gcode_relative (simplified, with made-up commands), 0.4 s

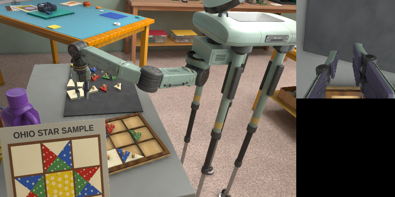R 814 -48 96, 0 0 -100, -98 -22 0, 24. Base. Camera 798 1024 750, -25 -81 -53, -96 25 7

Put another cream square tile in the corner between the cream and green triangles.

G91 G1 X20.2 Y-91.4 Z-9.4
